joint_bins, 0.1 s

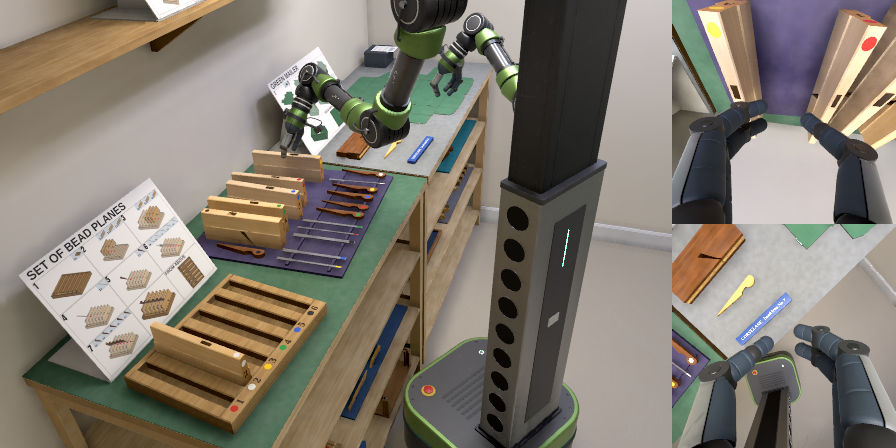R joints 18 -1 120 43 -101 91, 503 -270 219, 34 -6 -94, -18 -98 0, 22, tips 0 -20 146, 12 19 147, -12 19 147. L joints -5 21 81 -44 -106 -55, 632 278 157, 34 18 -92, -53 85 -3, 36, tips 0 27 145, 12 -26 146, -12 -26 147. Torso joints 830. Base. Camera -811 1113 972, 69 -47 -55, -61 -79 -8

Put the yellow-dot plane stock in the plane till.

128 128 128 128 128 128 45 128 128 128 128 128 128 128 128 128 123 137 112 129 130 139 73 128 128 128 128 128 128 128 128 128 128 128 128 128
